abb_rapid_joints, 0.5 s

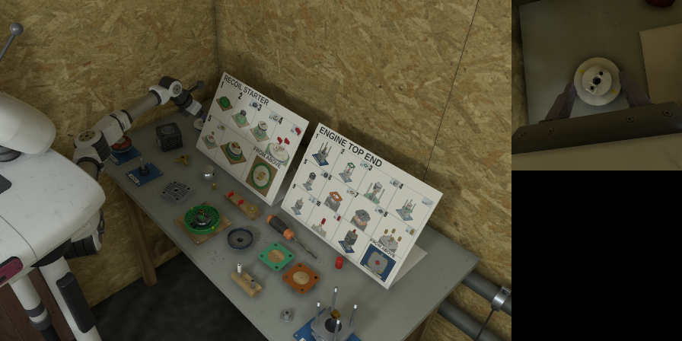R joints -52 90 82 54 91 63 7, 973 260 886, 55 -9 -83, -15 -99 0, 69. Torso joints 547. Base. Camera -106 -823 1886, 61 46 -64, 60 -80 0
MoveAbsJ [-51.6,89.9,81.6,54.5,91.1,63.1,6.6], vmax, fine, tool0;
g_MoveTo 69.0;
Set_torso [546.8];
Set_base [0.0,0.0,0.0];

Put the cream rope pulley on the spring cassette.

MoveAbsJ [-50.2,89.5,81.8,52.3,91.3,62.3,7.4], vmax, fine, tool0;
Set_base [-0.1,-0.2,0.0];
